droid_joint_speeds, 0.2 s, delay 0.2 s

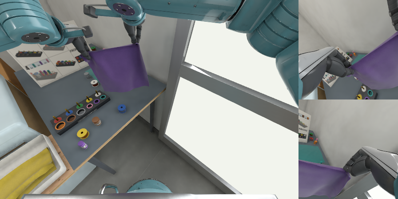R joints 117 3 -91 82 57 -84 91, 584 59 334, 28 8 -96, 95 -14 27, 0, tips 11 50 121, 18 47 123, 3 54 125. L joints 107 54 -82 122 51 -89 87, 540 231 303, 30 -5 -95, -91 -32 -27, 0, tips 14 -38 125, 20 -50 126, 5 -48 126. Torso joints 308. Base. Head 0 50. Camera 145 0 518, 64 0 -77, 0 -100 0

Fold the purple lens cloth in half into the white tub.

[0.00, -0.03, 0.01, -0.01, 0.04, -0.06, 0.03, 1.00, 0.000, 0.000, 0.000, 0.000, 0.000, 0.000, 0.000, 0.000, 0.000, 0.13, -0.09, 0.01, 0.01, 0.07, -0.24, -0.11, 1.00, 0.000, 0.000, 0.000, 0.000, 0.000, 0.000, 0.000, 0.000, 0.000, 0.000, 0.000, 0.000, 0.00, 0.00, 0.00]
